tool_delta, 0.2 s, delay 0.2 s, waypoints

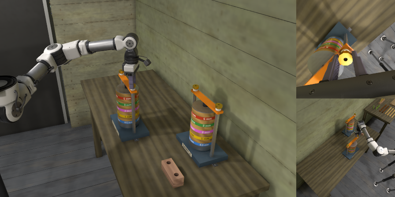R -78 594 1206, 0 100 0, -21 0 -98, 29. Base. Camera 1673, 0 49 87, 100 0 0

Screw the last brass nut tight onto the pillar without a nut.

R500501500500500602471 B499499500
